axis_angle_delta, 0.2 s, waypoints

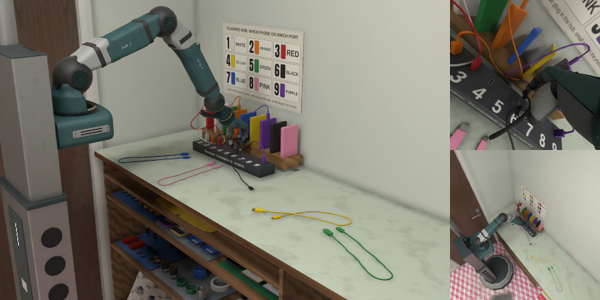R 701 26 65, 5 -1 -100, 100 3 5, 4, tips 18 32 107, 18 59 108, 6 45 63. Base. Camera -550 -1573 732, 56 76 -32, 80 -60 -1

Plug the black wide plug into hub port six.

position: 0.1 0.1 -0.7; rotation: -0.70 -0.43 -0.57 0.1; gripper: 0.0; thumb: 0.1 1.3 -0.7; index: 0.3 -1.4 -0.7; middle: 0.0 0.0 0.0
base: 0.0 0.0 0.0
